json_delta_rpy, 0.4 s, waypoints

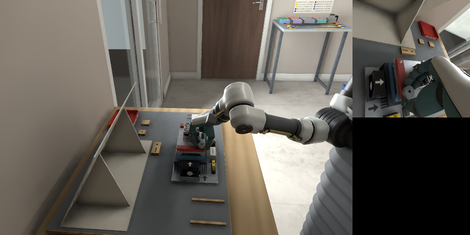R 505 -252 953, 0 0 -100, 62 -78 0, 23, tips 15 28 125, 24 66 125, 6 66 125, -10 40 66, -22 39 59. Base. Camera 703 396 1466, -15 -84 -52, -98 19 -2

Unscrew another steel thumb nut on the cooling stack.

{"arm": {"position": {"x": 0.0, "y": -0.1, "z": 0.0}, "rotation": {"roll": 0.1, "pitch": 0.1, "yaw": 1.5}, "grip": 0.15, "thumb": {"thumb_x": 0.0, "thumb_y": 3.0, "thumb_z": -0.2}, "index": {"index_x": 0.0, "index_y": -4.7, "index_z": 1.0}, "middle": {"middle_x": 0.0, "middle_y": -4.1, "middle_z": 0.2}, "ring": {"ring_x": 0.0, "ring_y": 0.0, "ring_z": 0.2}, "little": {"little_x": 0.2, "little_y": -0.2, "little_z": -0.2}}, "base": {"forward": 0.1, "left": 0.0, "turn_left": 0.0}}
